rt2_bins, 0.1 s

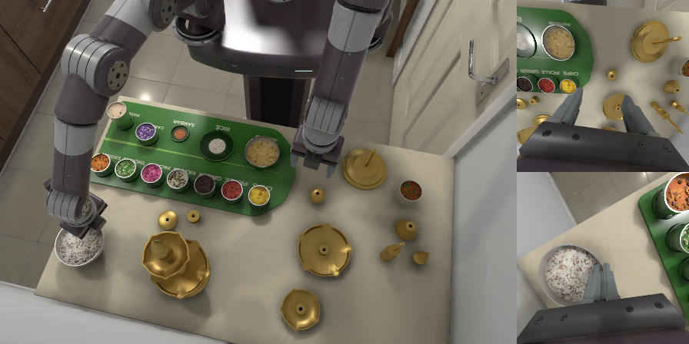R 517 -421 62, -8 -20 -98, -91 41 -1, 4. L 377 102 196, 0 1 -100, 25 97 1, 70. Base. Camera 754 23 1007, -40 -5 -92, -9 100 -1

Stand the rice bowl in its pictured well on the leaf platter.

0 121 138 136 129 127 115 255 128 128 128 128 128 128 65 128 128 128
